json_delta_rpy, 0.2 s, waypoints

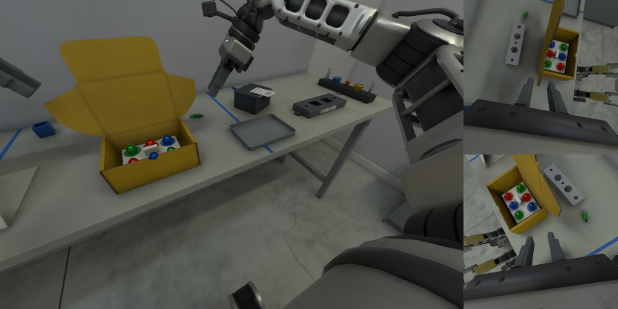R 523 -203 174, 19 51 -84, 94 -34 0, 29. L 583 151 220, 0 -54 -84, -100 0 0, 28. Base. Head -28 42. Camera 114 -40 337, 66 -35 -67, -47 -88 0

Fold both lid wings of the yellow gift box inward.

{"right": {"position": {"x": 24.2, "y": -5.7, "z": -6.9}, "rotation": {"roll": -0.4, "pitch": 0.3, "yaw": 9.5}}, "left": {"position": {"x": 0.1, "y": 0.2, "z": -0.2}}, "base": {"forward": 0.1, "left": 0.1, "turn_left": 0.0}}
